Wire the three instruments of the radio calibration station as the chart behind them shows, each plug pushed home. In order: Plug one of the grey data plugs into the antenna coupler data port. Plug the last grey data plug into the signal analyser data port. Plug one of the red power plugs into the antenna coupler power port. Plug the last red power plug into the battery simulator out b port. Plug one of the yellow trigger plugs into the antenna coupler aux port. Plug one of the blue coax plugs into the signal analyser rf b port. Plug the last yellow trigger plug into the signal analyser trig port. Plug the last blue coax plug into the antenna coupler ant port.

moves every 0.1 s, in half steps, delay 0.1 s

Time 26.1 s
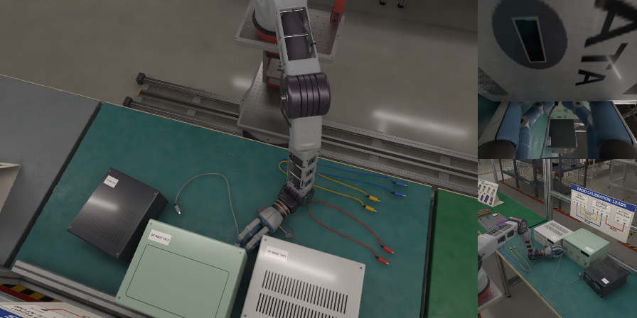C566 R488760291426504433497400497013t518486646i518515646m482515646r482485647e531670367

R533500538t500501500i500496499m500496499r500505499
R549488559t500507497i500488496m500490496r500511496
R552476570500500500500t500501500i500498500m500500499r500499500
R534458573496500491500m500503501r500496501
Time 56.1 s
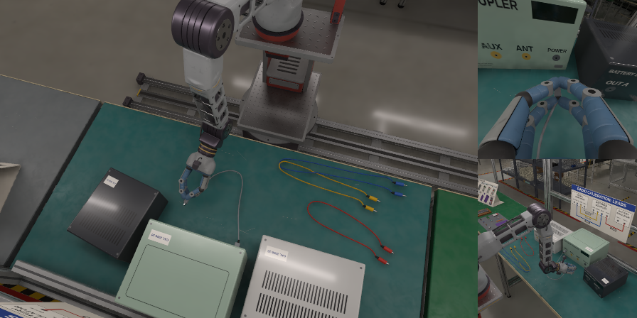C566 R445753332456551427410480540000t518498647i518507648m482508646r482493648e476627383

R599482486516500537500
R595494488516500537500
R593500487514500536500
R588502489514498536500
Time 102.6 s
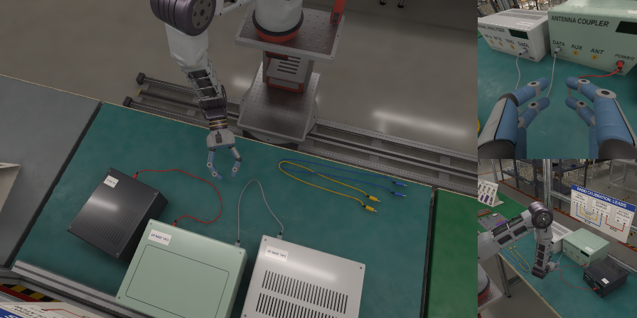C566 R478746345515551415401500483026t518479647i518521647m482521647r482479647e463620394

R605506478498468499500
R605506478500470500500
R605506478500470500500
R607506479500470500500
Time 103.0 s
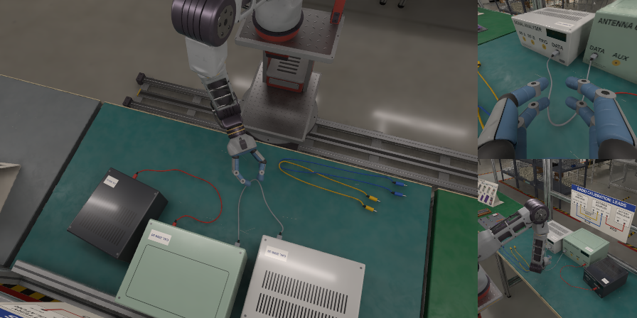C566 R500747341533550420407500462026t518479647i518521647m482521647r482479647e475621386

R605508478498470499500
R605510478498470499500
R605512478501470498500
R605510478500470500500
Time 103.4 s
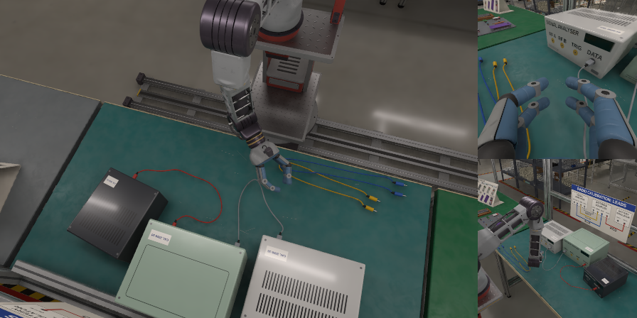C566 R522749337549549428417500444026t518479647i518521647m482521647r482479647e488623379

R605512478500472500500
R606512481498472499500
R606514481498474499500
R606514481500474500500
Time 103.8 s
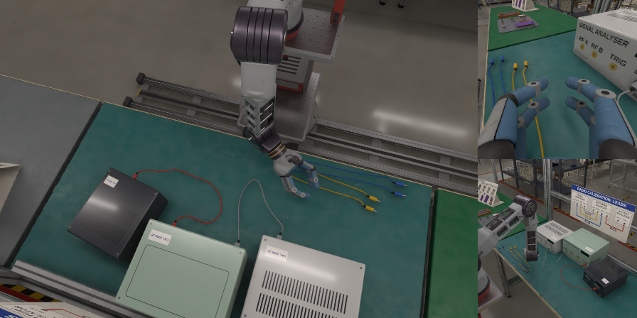C566 R544751333562549439430500428026t518479647i518521647m482521647r482479647e503626374

R607516479500476500500
R604516480500478500500
R603516482500478500500
R599514481500480500500
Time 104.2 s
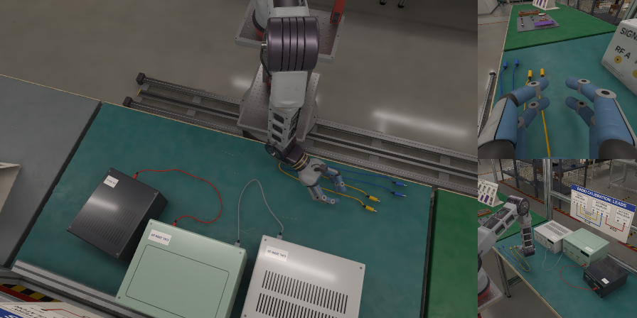C566 R566755329572549450443500418026t518479647i518521647m482521647r482479647e519630371

R591516483500484500500
R577514487500490500500
R564510489498492499500
R549508491
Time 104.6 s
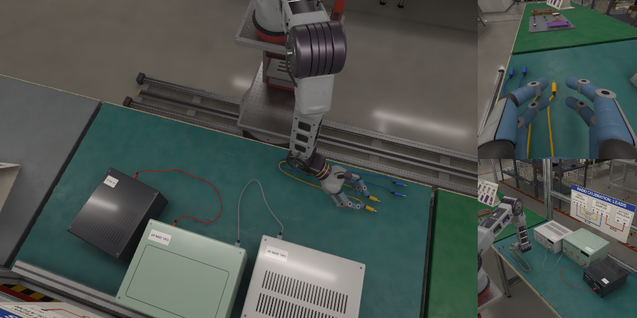C566 R582757326576549458451500413026t518479647i518521647m482521647r482479647e532634370

R536506493
R521502496
hold
hold
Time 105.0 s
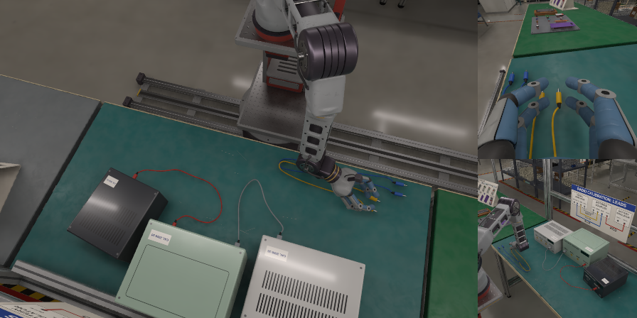C566 R590759325577549459453500412026t518479647i518521647m482521647r482479647e538636371

hold
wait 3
R502512497502498501500t500503500i500497500m500497500r500503500
R504526493502496501500t500506498i500492498m500492498r500507498
R504534493t500501500i500499500m500499500r500501500
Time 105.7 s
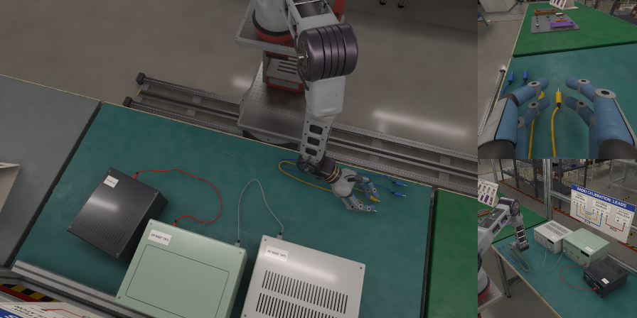C566 R590759324577549459453500412025t518480647i518520647m482520647r482479647e538636370

R505532496500496500500t500502499i500497499m500497499r500503499
R504526498500498500500t500499501i500502501m500502501r500499501
R503520499
hold
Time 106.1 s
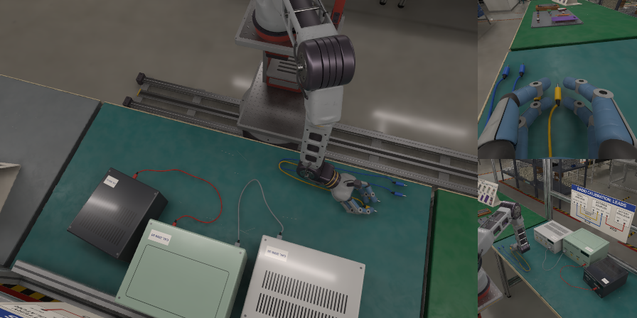C566 R591766323578549461455500410019t518483646i518517646m482517646r482483646e539643369

R500504500
hold
Rt500504500i500496500m500496500r500503500
Rt500505500i500495500m500495500r500505500
Rt500505500i500495500m500495500
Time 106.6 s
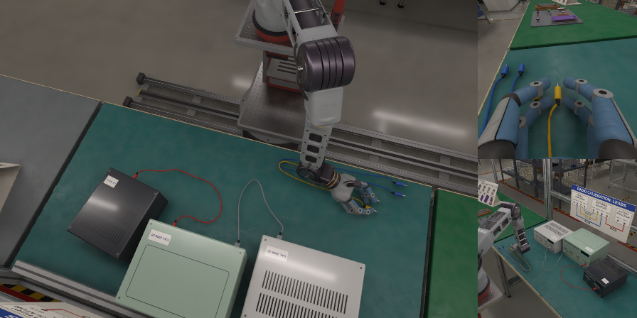C566 R591767323578549461455500410018t518483647i518517647m482518647r482482647e539644369

Rt500505500i500494500m500494500r500505500
Rt500505500i500495500m500493499r500505500
Rt500505500i500494500m500493499r500505500
Rt500505500i500494500m500492499r500505500
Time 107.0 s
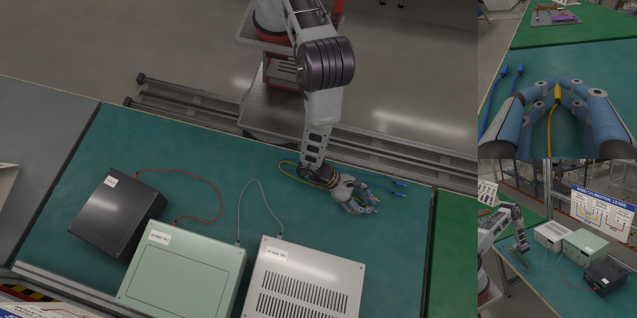C566 R591767323578549461455500411003t518491647i518510647m482513648r482489647e539644369

Rt500505500i500494500m500493499r500505500
Rt500505500i500494500m500497499r500506500
Rt500506499i500493499r500506499
Rt500507497i500490495m500489496r500509496
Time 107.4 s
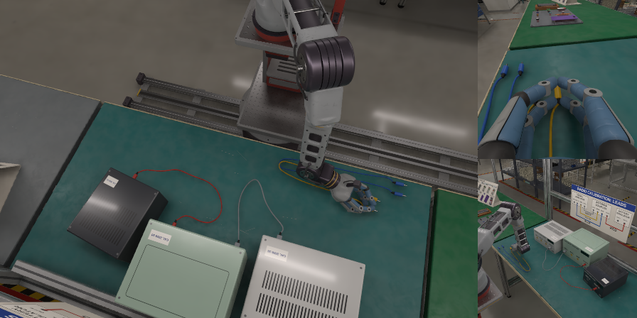C566 R591767323578549461455500411000t518494648i518507648m482512648r482492648e539644369

Rt500518490i500473484m500471486r500525486
Rt500530480i500458468m500456470r500539471
Rt500536472i500451455m500449457r500547459
Ri500451456m500450458
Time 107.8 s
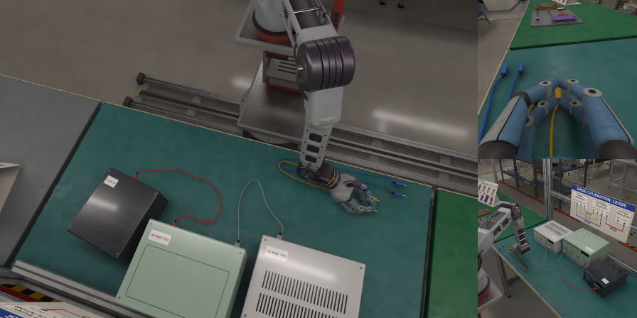C566 R591767323578549461455500411000t518497647i518506648m482509647r482494647e539644369

R498492499
R494474499t500534474
R480450498500504500500
R464432498500508500500
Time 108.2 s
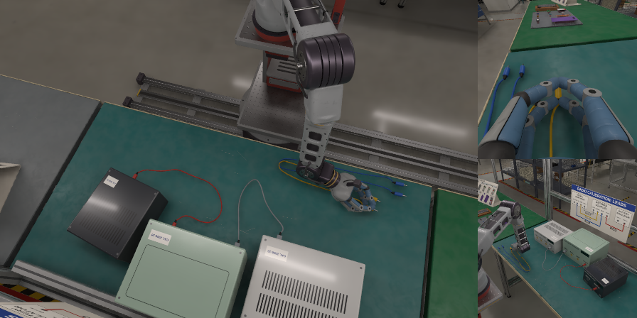C566 R590765323578549461455500411000t518497646i518506648m482509647r482494647e538642369

R441432498502516501500
R420444498502524501500
R404460497500530500500
R397474498501532498500
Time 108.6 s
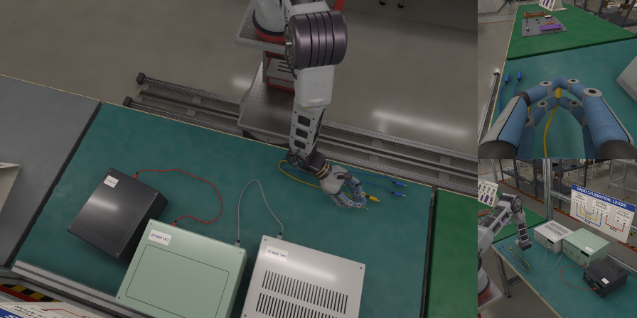C566 R577751323572550452444501417000t518497646i518506648m482509647r482494647e532628372

R394484499503534499500
R396492500502536501500
R398496501502538501500
R401500500502538501500
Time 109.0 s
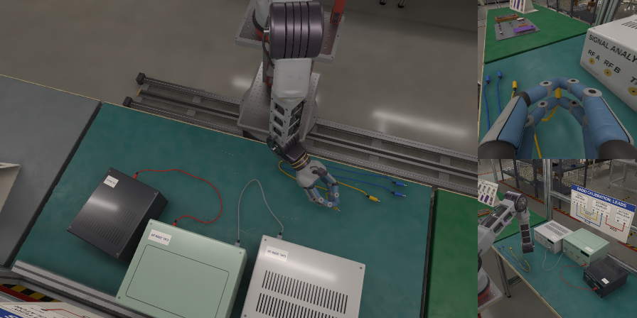C566 R555748322558551436425501433000t518497646i518506648m482509647r482494647e520623373

R401502500502538501500
R403504499502538501500
R405504500500538500500
R406504498499538502500
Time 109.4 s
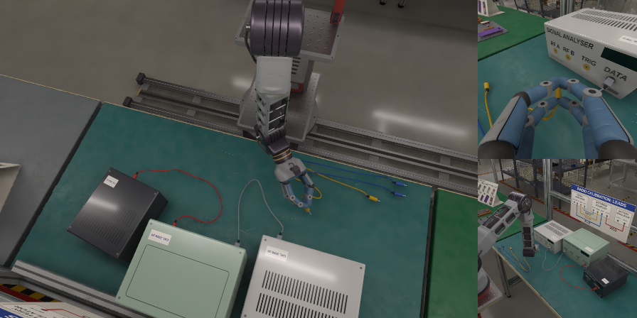C566 R534748322539552424410502455000t518497646i518506648m482509647r482494647e512622374

R405504500501540503500
R405502500502540501500
R403502499502538501500
R402504498502538501500
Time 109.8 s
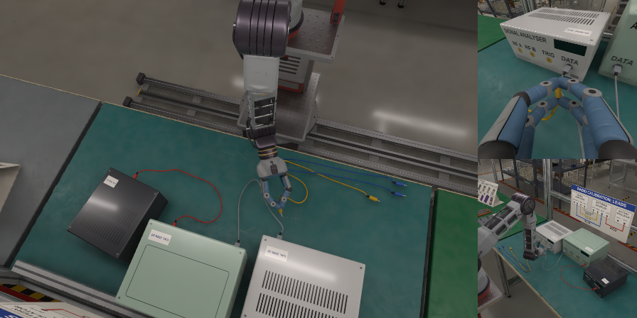C566 R514749322517552416402502481000t518497646i518506648m482509647r482494647e505622375

R399504499502538501500
R396504500502538501500
R395504497502536501500
R396506492502534501500
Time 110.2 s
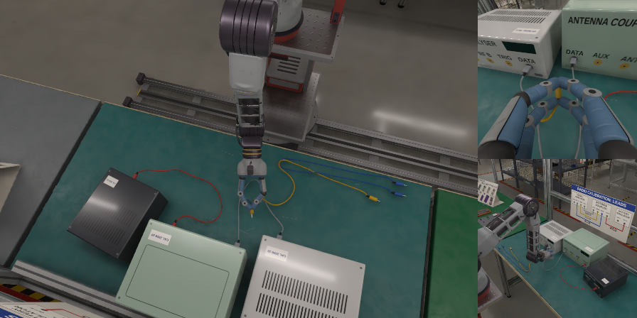C566 R493750322495553416400501507000t518497646i518506648m482509647r482494647e498622377

R406510482502532501500
R424518467502528501500
R448520454500520500500
R467520449499514502500
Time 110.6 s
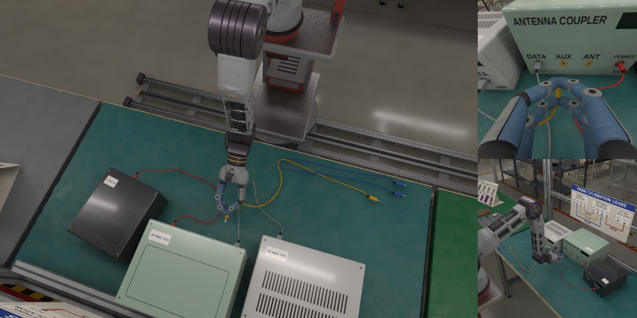C566 R475753317478554419404501527000t518497646i518506648m482509647r482494647e492624377

R482514452499508502500
R489508459
R492502474500502500500
hold
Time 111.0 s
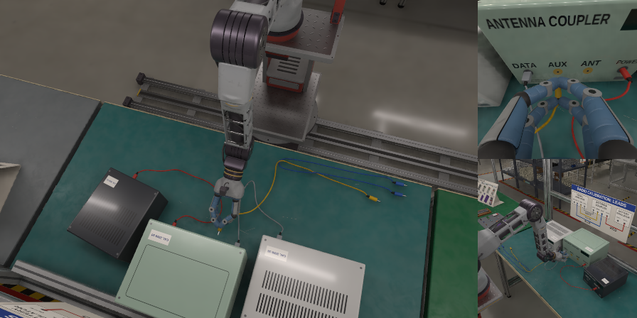C566 R471755309474554420405501532000t518497646i518506648m482509647r482494647e493629376

hold
hold
hold
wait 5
R499500497
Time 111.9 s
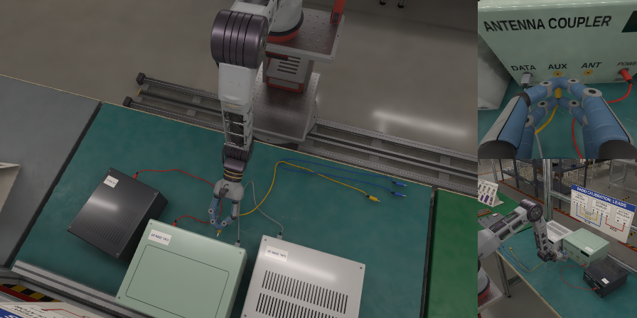C566 R470755307473554420405501532000t518497646i518506648m482509647r482494647e493629375

R499500495
R498502492
R497502489
R495502488499500502500
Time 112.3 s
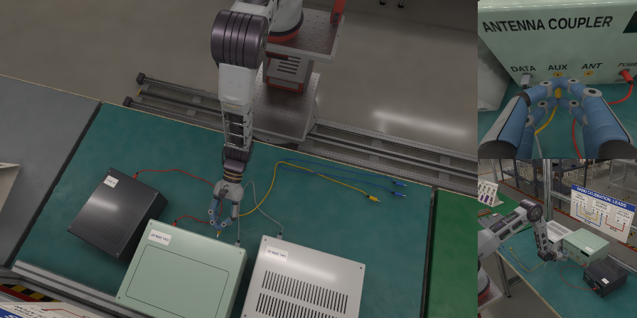C566 R470755306473554420405501532000t518497646i518506648m482509647r482494647e493629375

R496502491
R496502491
R497500489
R497500489
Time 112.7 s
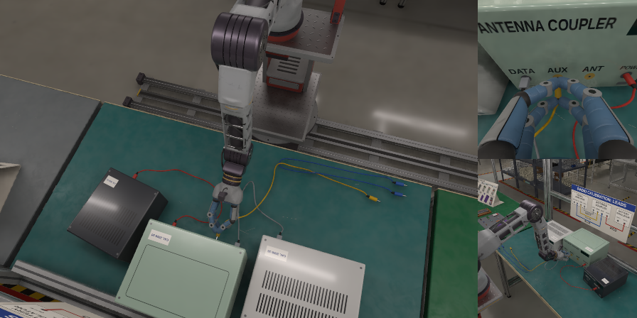C566 R469756304473553420405500532000t518497646i518506648m482509647r482494647e493631375

R496500491
R496500491
R496500491
R499500490
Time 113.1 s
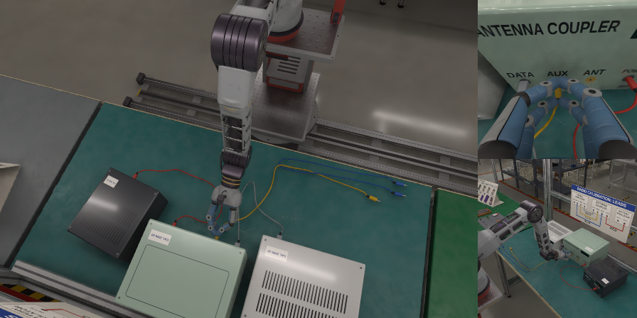C566 R469756302473553420405500532000t518497646i518506648m482509647r482494647e493631375

R497498489
R495498485
R494496483
R494498483
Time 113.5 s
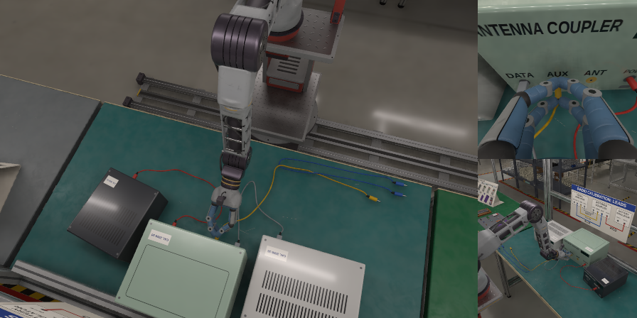C566 R468756301473554420405500532000t518497646i518506648m482509647r482494647e493631375

R496498486
R495496485
R494496483
R493496480
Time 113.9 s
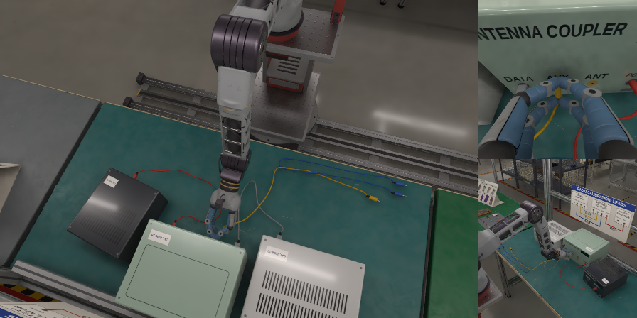C566 R468756300473554420405500532000t518497646i518506648m482509647r482494647e492632375

R494496478
R495496481
R494496478
R492496474
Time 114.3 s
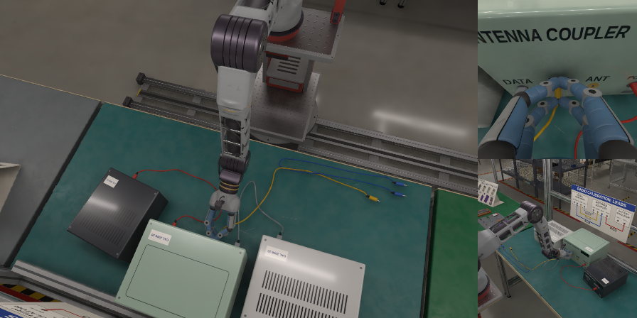C566 R467756298473555421405500532000t518497646i518506648m482509647r482494647e492632375

R500500500497500501500
R500498500
hold
hold
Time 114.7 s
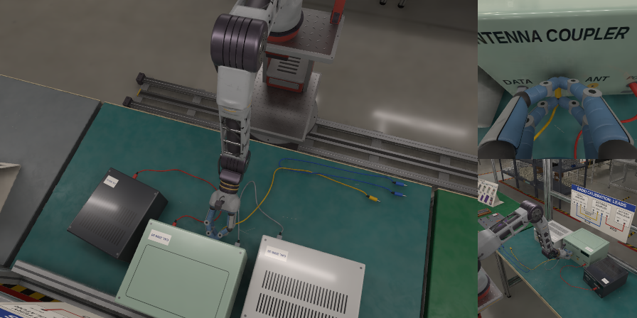C566 R467756298473555421405500532000t518497646i518506648m482509647r482494647e492631375

hold
hold
R500498500497498501500
R501498503
R501498503497500501500
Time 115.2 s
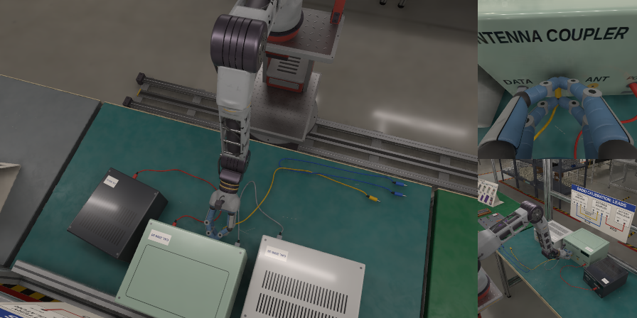C566 R467756298473554420405500532000t518497646i518506648m482509647r482494647e492632375

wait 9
Rt500529479i500455463m500456465r500543465
R500498500t500512491i500475483m500475484r500523484
Rt500493499i500501496m500499497r500499497
Rt500488501i500510499m500507500r500490500
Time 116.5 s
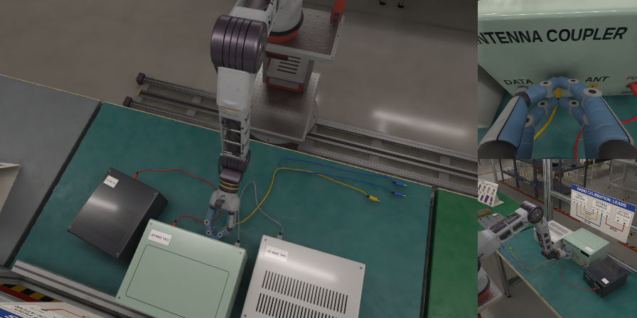C566 R467755299473553420405500532000t518496646i518506647m482509647r482494647e492632375

Rt500490501m500509500r500489500
R502500501i500509502m500509501r500490501
R502498501t500499500i500503501m500502500r500497500
R507482511t500497500i500504500m500503500r500498500
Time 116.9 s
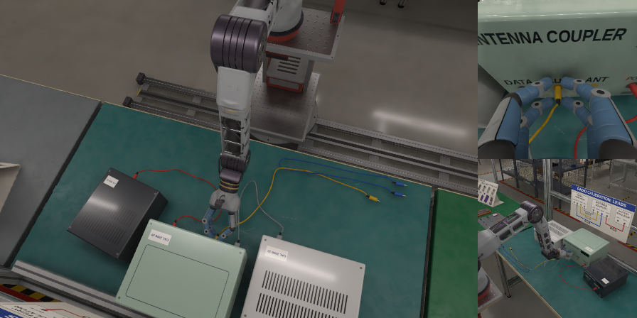C566 R467755298473553420405500532014t518485646i518514646m482516646r482483646e492632375

R517466526500498500500t500494500i500506500m500504500r500497500
R543458541500490500500t500495500
R569466549500482500500
R586476550500476500500
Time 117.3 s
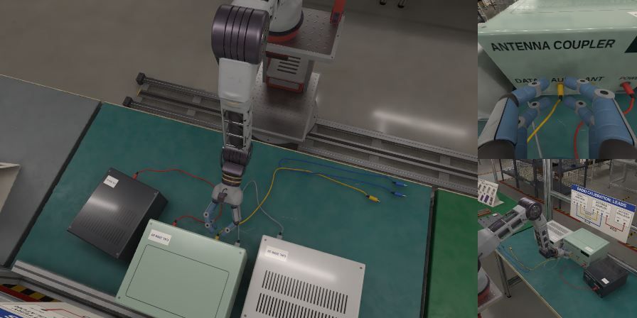C566 R471750303475553419405500530024t518480646i518520646m482520646r482480646e494625376

R595488548500472500500
R598494546498468499500
R598496546498466499500
R599498544498464499500
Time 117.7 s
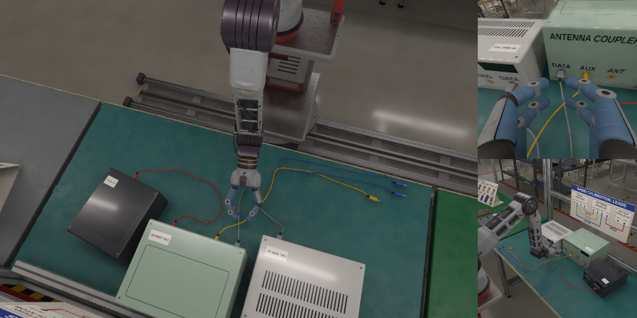C566 R491746313490553415401500511026t518479646i518521647m482521647r482479646e499620377

R601500541498464499500
R602500536498462499500
R603500534500460500500
R602502527500460500500
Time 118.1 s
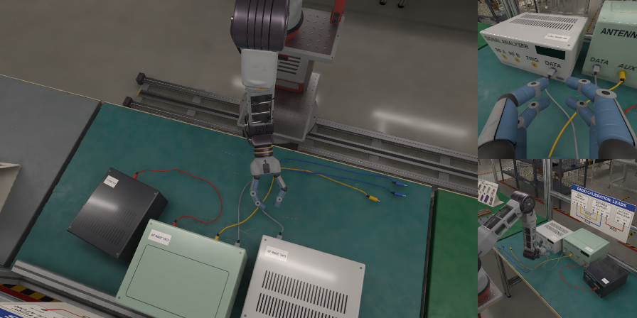C566 R512746322512552415401500486026t518479646i518521647m482521647r482479646e505619377

R601504522499460497500
R600504515499460497500
R601504510498458499500
R602506504498458499500
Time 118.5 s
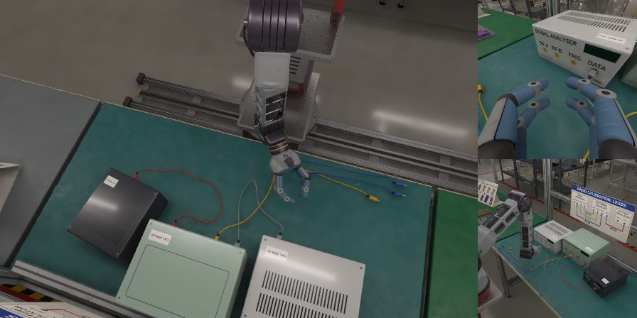C566 R533746327535551421408501460026t518479646i518521647m482521647r482479646e511620375

R602508499500460500500
R603508498500460500500
R605510499500460500500
R605514503498460499500
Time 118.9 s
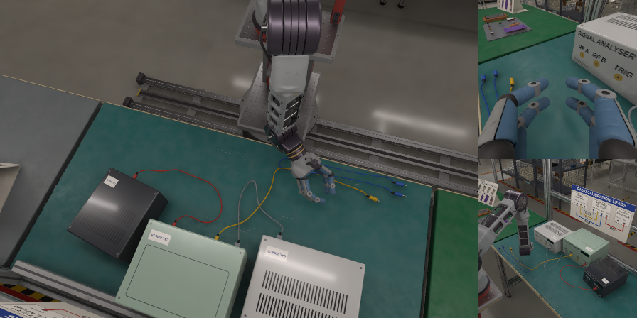C566 R552747327553551432421500439026t518479646i518521647m482521647r482479646e520621374

R608516505499462497500
R608518510499462497500
R609520512500464500500
R607520516500466500500
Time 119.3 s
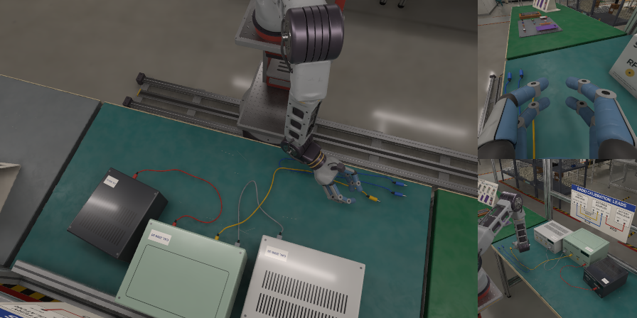C566 R574750328570550449440501420026t518479646i518521647m482521647r482479646e531626373

R606520518500468500500
R598522518498472499500
R592520517498476499500
R579518516500482500500
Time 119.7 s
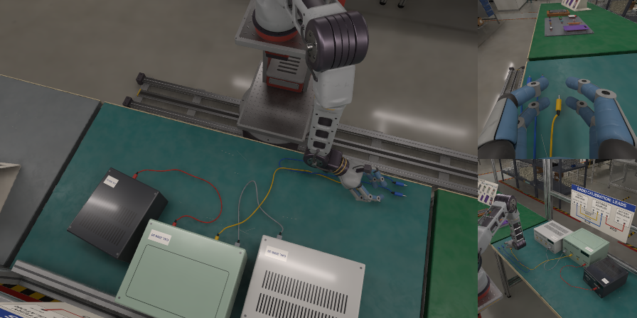C566 R599755332581550468463500407026t518479646i518521647m482521647r482479646e544632373

R566514513500488500500
R549512512
R536508509
R520502505
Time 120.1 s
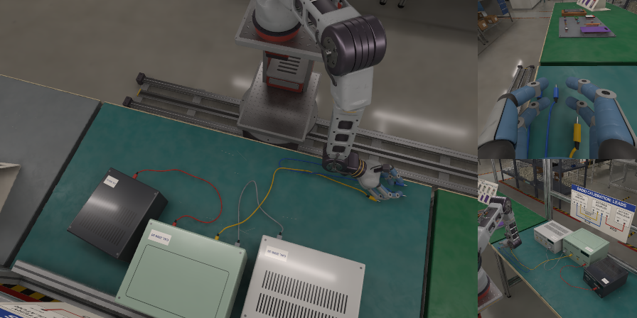C566 R613758335583550476472500404026t518479646i518521647m482521647r482479646e553636374

hold
hold
hold
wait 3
R505514496t500503500i500497500m500497500r500503500
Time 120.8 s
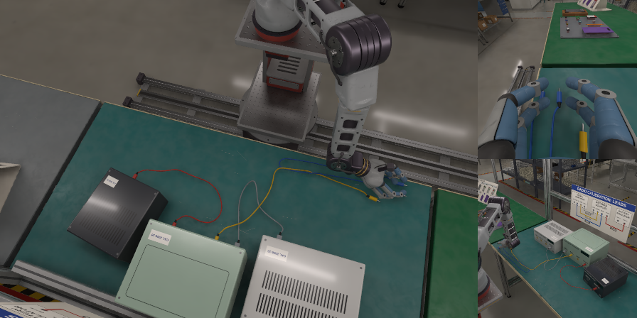C566 R615758336583549475472500404026t518479646i518521647m482521647r482479646e555636375

R508526493500502500500t500506498i500491497m500491497r500509497
R508534493501504498500t500501500i500499500m500499500r500501500
R506530497t500502499i500496499m500496499r500503499
R504528498t500508497i500488496m500488496r500511496
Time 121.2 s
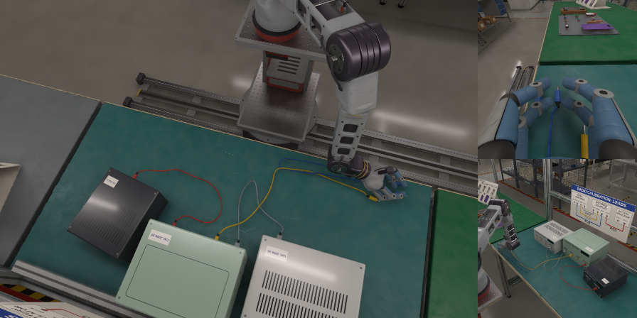C566 R617763335583549474470500405018t518483646i518517646m482517645r482484645e556641374

R503518499t500501500i500498500m500499500r500501500
R501510498t500497502i500504502m500504502r500496502
Ri500508503m500508503r500492504
Rr500495502
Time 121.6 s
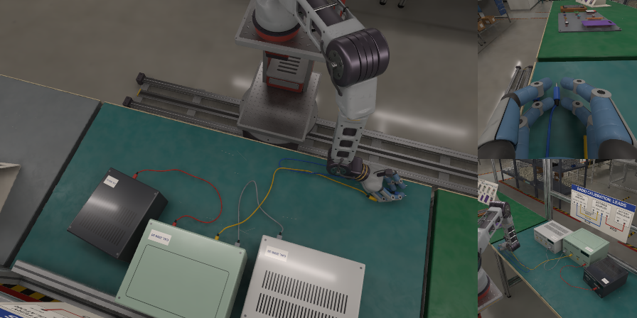C566 R617767334583549474470500405015t518484646i518515646m482515646r482485646e557645373

Rt500501500i500499500m500500501r500500501
Rt500505500i500496500m500496500r500505500
hold
Rt500505500i500496500m500495500r500506500
Rt500505500i500495500m500495500r500506500
